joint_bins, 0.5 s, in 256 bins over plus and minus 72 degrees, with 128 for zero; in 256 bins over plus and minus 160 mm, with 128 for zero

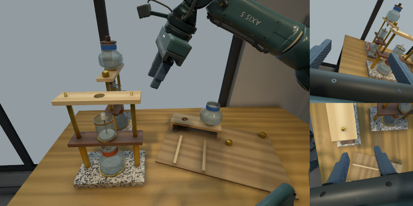R joints 121 58 -86 102 -68 90 -23, 455 -224 327, 31 31 -90, 92 -34 21, 48. L joints 0 34 37 142 -99 65 0, 399 275 269, 84 -54 -7, -52 -84 16, 110. Torso joints 256. Base. Head -28 29. Camera 110 -43 462, 78 -41 -48, -47 -88 0

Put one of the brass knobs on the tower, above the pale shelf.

122 160 129 145 107 131 89 112 128 128 128 128 128 128 128 255 128 128 128 128 128 128
